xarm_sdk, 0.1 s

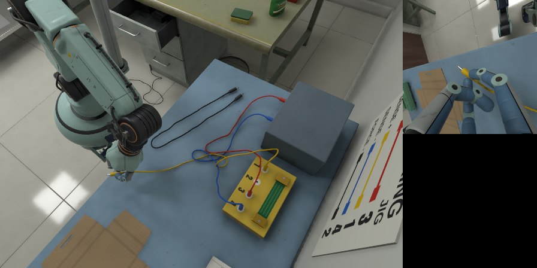R 335 -167 70, -34 -38 -86, 65 57 -51, 16, tips 0 28 101, 9 1 145, -10 1 145. Base. Camera 723 -209 744, -33 37 -87, 81 58 -6
arm.set_servo_cartesian([335.4, -167.1, 69.6, -149.4, 2.8, 133.1])
arm.set_gripper_position(93)
arm.move_thumb(0.0, 28.1, 101.4)
arm.move_index(9.3, 1.0, 145.0)
arm.move_middle(-9.9, 1.2, 145.4)
base.move(0.0, 0.0, 0.0)

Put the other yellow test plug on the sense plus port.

arm.set_servo_cartesian([345.2, -142.0, 126.4, -154.4, 7.8, 121.3])
arm.set_gripper_position(3)
arm.move_index(-1.7, -0.9, 139.0)
arm.move_middle(1.1, 0.6, 140.8)
base.move(-0.1, 0.0, 0.0)
